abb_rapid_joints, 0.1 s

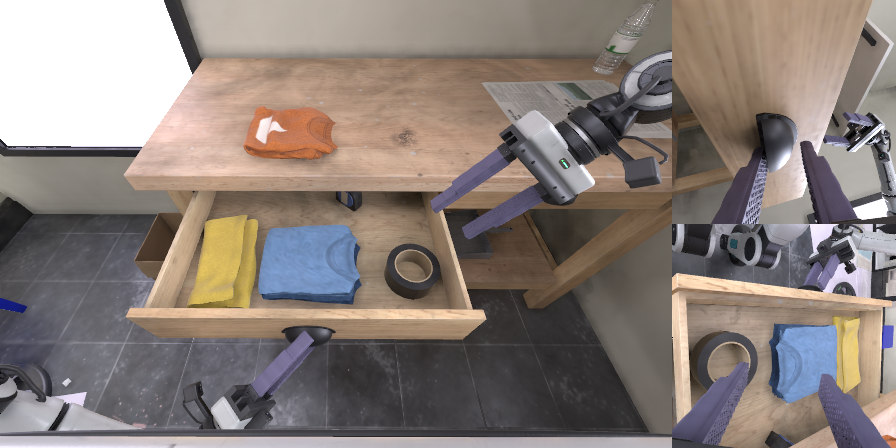R joints 91 65 -94 100 -54 70 -145, 438 -195 234, -8 63 -77, 16 77 61, 74. L joints 31 38 -123 90 -107 -80 50, 294 53 48, 68 -70 20, -16 12 98, 36. Torso joints 348. Base. Head 0 52. Camera 145 -1 589, 62 0 -79, 0 -100 0
T_ROB_R: MoveAbsJ [90.6,64.7,-93.8,99.8,-53.9,69.9,-145.1], vmax, fine, tool0;
T_ROB_R: g_MoveTo 74.2;
T_ROB_L: MoveAbsJ [30.9,38.2,-123.2,90.3,-107.2,-79.8,49.8], vmax, fine, tool0;
T_ROB_L: g_MoveTo 35.9;
Set_torso [348.1];
Set_base [0.0,0.0,0.0];
Set_head [0.1,51.9];

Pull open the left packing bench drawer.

T_ROB_R: MoveAbsJ [91.0,63.5,-93.7,99.7,-54.7,69.5,-144.1], vmax, fine, tool0;
T_ROB_L: MoveAbsJ [30.8,38.4,-123.6,89.9,-107.8,-80.6,52.0], vmax, fine, tool0;
T_ROB_L: g_MoveTo 61.9;
